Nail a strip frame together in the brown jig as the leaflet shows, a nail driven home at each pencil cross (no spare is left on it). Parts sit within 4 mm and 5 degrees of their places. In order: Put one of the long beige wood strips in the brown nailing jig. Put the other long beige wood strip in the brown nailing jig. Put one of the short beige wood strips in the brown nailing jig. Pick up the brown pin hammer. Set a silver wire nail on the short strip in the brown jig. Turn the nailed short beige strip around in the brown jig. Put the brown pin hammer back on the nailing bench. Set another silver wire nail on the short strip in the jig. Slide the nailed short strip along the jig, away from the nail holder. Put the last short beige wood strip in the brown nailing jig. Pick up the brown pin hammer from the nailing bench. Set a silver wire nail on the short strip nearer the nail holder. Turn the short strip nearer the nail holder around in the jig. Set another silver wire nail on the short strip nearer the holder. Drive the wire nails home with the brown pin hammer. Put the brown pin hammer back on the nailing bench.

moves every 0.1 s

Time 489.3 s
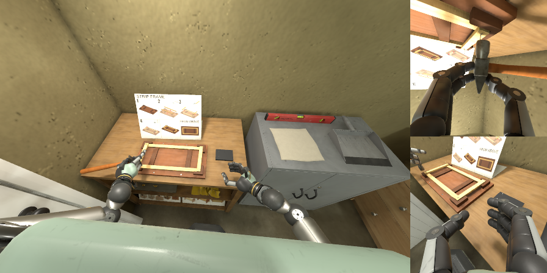C552 R534659321440542568575499566034t500473645i523525646m500524646r477525647e602621201 L406655338472541587405503468014t500518644i523485647m500487646r477422645e370589248 E505552

L496444521
L503530493e508517499
L507580472e523550492
L502507493e503506500
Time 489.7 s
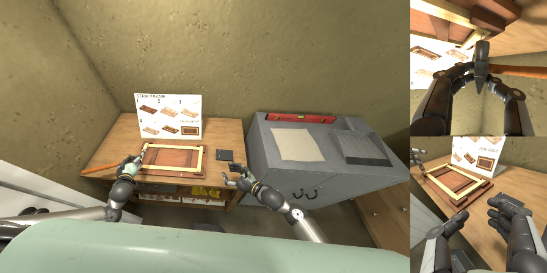C552 R534659320440542568575499566034t500473645i523525646m500524646r477525647e603621200 L406659337471539588406504467014t500518644i523485647m500487646r477422645e371591248 E505552

L496429517
L496456517
L505549485
L508573474
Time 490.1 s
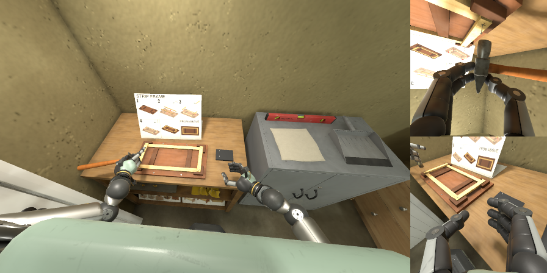C552 R534659320440543568575500566034t500473645i523525646m500524646r477525647e603621199 L406659337471541587406504467014t500518644i523486647m500487646r477422645e369586247 E505552

L500485500
L496427520
L497471513e492481508
L506567479
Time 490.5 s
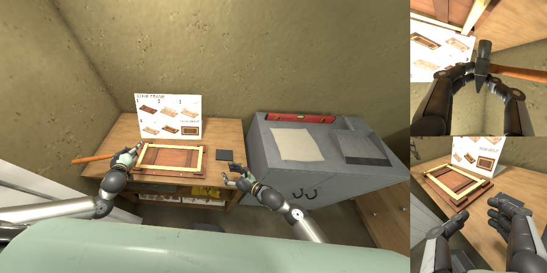C552 R534659320440542568575500566034t500473645i523525646m500524646r477525647e603621199 L406651340472542586405503467013t500517644i523486647m500487646r477422645e367580249 E505552

L507562477
L499465506
L496429520
L499489505
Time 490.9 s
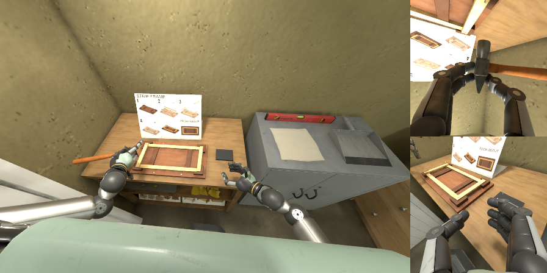C552 R534659320440542568575500566034t500473645i523525646m500524646r477525647e603621200 L405642343471540587406503467014t500517644i523486647m500486646r477422645e366580249 E505552

L506578474e523549491
L505547481e514531495
L498448513e486468507
L495434522
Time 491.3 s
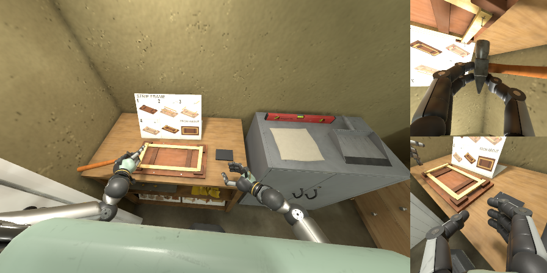C552 R534659321440542568575499566034t500473645i523525646m500524646r477525647e603621201 L405646342471540587406503467014t500518644i523485647m500487646r477422645e368585249 E505552

L501507499
L507582472
L504528486
L497436515
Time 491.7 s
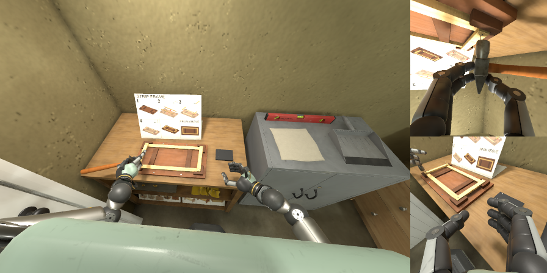C552 R534659321440542568575499566034t500473645i523525646m500524646r477525647e602621201 L406655338472541587405503468014t500518644i523485647m500487646r477422645e370590248 E505552

L496443521
L503528493e508517500
L507580472e523550493
L502506493e503506500
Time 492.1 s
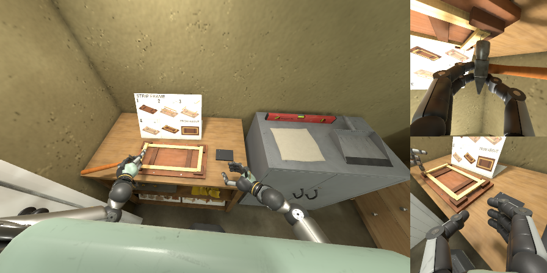C552 R534659320440542568575499566034t500473645i523525646m500524646r477525647e603621200 L406659337471539588406504467014t500518644i523485647m500487645r477422645e371591248 E505552

L497429518
L496456517
L504548485
L507573473
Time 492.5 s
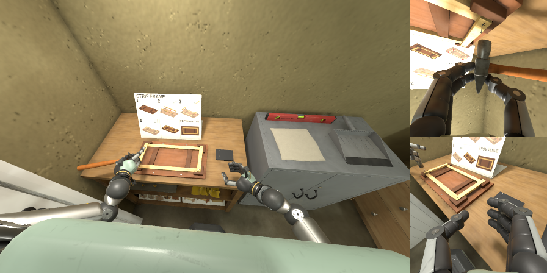C552 R534659320440543568575500566034t500473645i523525646m500524646r477525647e603621199 L406659337471541587406503467014t500518644i523486647m500487645r477422645e369586248 E505552

L501488499
L496425521
L494427527
L499469510
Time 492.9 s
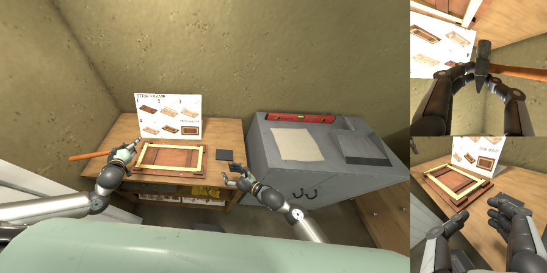C552 R534659320440542568575500566034t500473645i523525646m500524646r477525647e603621199 L405638343472542586405503467014t500517644i523486647m500487646r477422645e365576249 E505552

L502494499
hold
hold
L500498499503501500500
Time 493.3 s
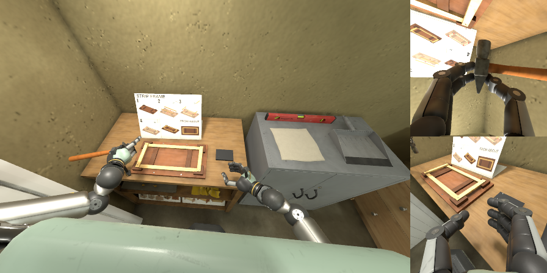C552 R534659320440542568575499566034t500473645i523525646m500524646r477525647e603621200 L405637344472541587405503468014t500517644i523486647m500487646r477422645e365576250 E505552

L500498500505501500500
L500498500505500500500
L501498499504500500500
L501498498503500501500
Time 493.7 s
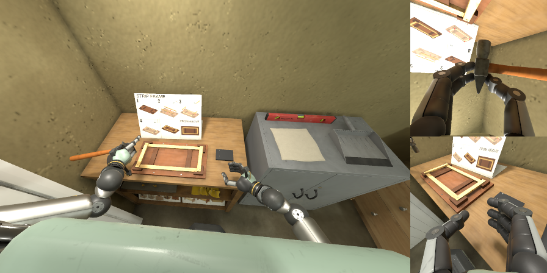C552 R534659320440542568575500566034t500473645i523525646m500524646r477525647e603621200 L405637344473535590405506469014t500517644i523486647m500487646r477422645e366578249 E505552

hold
hold
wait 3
L501499499
L502499499
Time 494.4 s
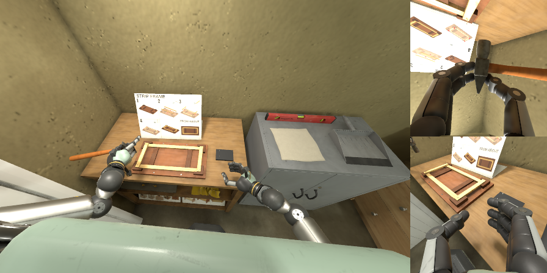C552 R534659320440542568575500566034t500473645i523525646m500524646r477525647e603621200 L405637344472534590405506468014t500517644i523486647m500487646r477422645e366579249 E505552

hold
hold
hold
L504550482500500500500e512529497
